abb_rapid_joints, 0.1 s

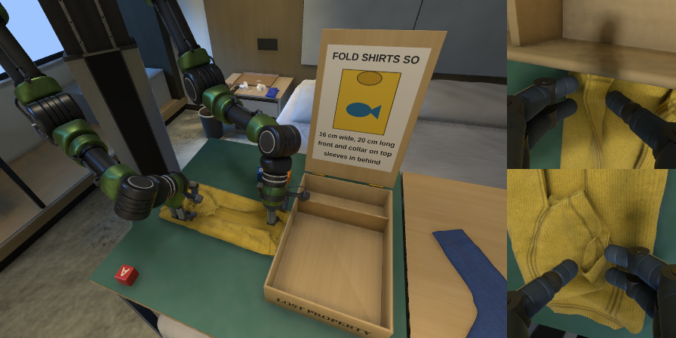R joints -23 33 50 56 -103 73, 513 105 42, -22 23 -95, 65 -69 -32, 23, tips 0 -21 145, 12 20 146, -12 20 147. L joints 11 30 62 22 -78 120, 647 318 37, -17 18 -97, 66 -71 -25, 24, tips 0 21 145, 12 -20 147, -12 -20 147. Torso joints 662. Base. Camera 1047 95 607, -69 28 -66, 43 90 -7
T_ROB_R: MoveAbsJ [-23.1,32.9,50.4,55.6,-103.3,73.5], vmax, fine, tool0;
T_ROB_R: g_MoveTo 23.4;
T_ROB_R: Set_thumb [0.0,-20.8,145.4];
T_ROB_R: Set_index [11.5,19.8,146.4];
T_ROB_R: Set_middle [-11.5,19.5,146.7];
T_ROB_L: MoveAbsJ [10.8,30.3,61.7,21.8,-78.5,120.1], vmax, fine, tool0;
T_ROB_L: g_MoveTo 24.1;
T_ROB_L: Set_thumb [0.0,21.3,145.4];
T_ROB_L: Set_index [11.5,-20.0,146.7];
T_ROB_L: Set_middle [-11.5,-19.7,146.6];
Set_torso [661.9];
Set_base [0.0,0.0,0.0];

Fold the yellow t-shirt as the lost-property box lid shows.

T_ROB_R: MoveAbsJ [-23.1,32.2,52.4,54.7,-103.6,74.2], vmax, fine, tool0;
T_ROB_R: g_MoveTo 31.1;
T_ROB_R: Set_thumb [0.0,-25.9,145.5];
T_ROB_R: Set_index [11.5,24.0,146.6];
T_ROB_R: Set_middle [-11.5,24.6,146.7];
T_ROB_L: MoveAbsJ [10.8,30.1,62.4,22.5,-78.4,120.1], vmax, fine, tool0;
T_ROB_L: g_MoveTo 30.9;
T_ROB_L: Set_thumb [0.0,25.6,145.4];
T_ROB_L: Set_index [11.5,-24.2,146.8];
T_ROB_L: Set_middle [-11.5,-24.2,146.6];
Set_base [0.0,-0.1,0.0];
